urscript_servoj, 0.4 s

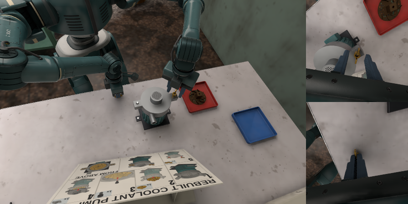R joints 105 17 -120 116 -88 61 26, 348 -41 21, 1 -1 -100, 93 -37 1, 3. L joints 104 20 -100 70 -76 90 -18, 552 103 172, 0 0 -100, 92 39 0, 38. Torso joints 382. Base. Camera 756 -215 705, -35 36 -86, 62 78 7
servoj([1.8291, 0.2957, -2.0994, 2.0164, -1.5408, 1.0688, 0.4586]) # right
rq_move(248) # right
servoj([1.8118, 0.3460, -1.7393, 1.2185, -1.3313, 1.5750, -0.3127]) # left
rq_move(167) # left
set_torso([0.382])
set_base([0.000, 0.000, 0.0000])

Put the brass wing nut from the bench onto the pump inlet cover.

servoj([1.8889, 0.3335, -2.0463, 2.0415, -1.4639, 1.1214, 0.4054]) # right
rq_move(255) # right
servoj([1.8099, 0.3613, -1.7404, 1.2143, -1.3349, 1.5762, -0.3318]) # left
